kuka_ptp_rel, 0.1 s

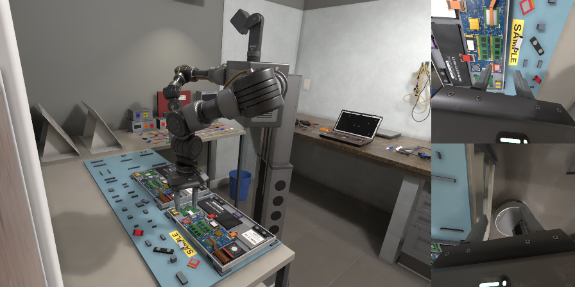R joints 90 53 -117 124 -67 -14 21, 389 -340 97, 0 0 -100, -68 -73 0, 70. L joints 100 65 -124 117 -65 -7 -116, 400 439 118, 0 -1 -100, 97 26 0, 47. Torso joints 823. Base. Camera 475 1141 570, -21 -92 -32, -98 21 5

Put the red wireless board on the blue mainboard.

R: PTP_REL {A1 0.29, A2 -0.01, A3 0.06, A4 0.23, A5 -0.24, A6 0.22, A7 0.27}
L: PTP_REL {A1 -2.13, A2 2.12, A3 1.41, A4 -4.34, A5 0.65, A6 0.77, A7 1.98}
L: GRIP(41.0)
SET_torso({t1 -2.0})
